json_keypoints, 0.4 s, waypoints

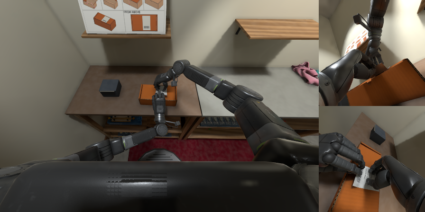R 534 -9 850, 0 0 -100, 24 97 1, 18, tips 15 30 124, 21 62 125, 4 63 125, -12 64 122, -28 66 110. L 478 -12 859, 94 4 -34, -34 -1 -94, 0, tips 16 -43 124, 21 -54 125, 4 -56 126, -13 -52 123, -28 -52 109. Base. Head 0 58. Camera 66 -1 1410, 52 0 -86, 0 -100 0
{"right": {"points": [533.2, -10.1, 970.5, 528.8, -27.9, 850.4, 538.2, 9.0, 850.6], "thumb": [15.3, 29.5, 124.3], "index": [21.1, 61.9, 124.8], "middle": [4.2, 63.2, 125.3], "ring": [-12.5, 63.9, 121.6], "little": [-27.7, 66.2, 109.6]}, "left": {"points": [365.3, -16.1, 900.4, 474.5, -11.9, 849.9, 481.4, -11.7, 868.7], "thumb": [15.9, -43.0, 123.6], "index": [20.9, -54.1, 125.4], "middle": [3.7, -56.3, 126.1], "ring": [-12.6, -51.9, 122.6], "little": [-27.7, -51.6, 109.4]}, "base": [0.0, 0.0, 0.000], "head": [0.000, 1.013]}

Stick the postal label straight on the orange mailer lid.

{"right": {"points": [533.0, -11.0, 963.3, 528.3, -29.6, 843.4, 537.6, 7.5, 843.3], "thumb": [14.4, 30.4, 125.0], "index": [21.2, 63.7, 125.8], "middle": [4.1, 63.5, 125.6], "ring": [-12.5, 64.1, 121.6], "little": [-27.8, 66.1, 109.6]}, "left": {"points": [365.3, -17.3, 900.9, 474.5, -11.7, 850.4, 481.5, -11.4, 869.7], "thumb": [16.9, -53.4, 119.4], "index": [20.5, -49.7, 123.1], "middle": [3.8, -54.4, 125.3], "ring": [-11.9, -48.2, 121.1], "little": [-27.6, -51.9, 109.4]}, "base": [0.3, 0.0, 0.001], "head": [-0.005, 1.006]}
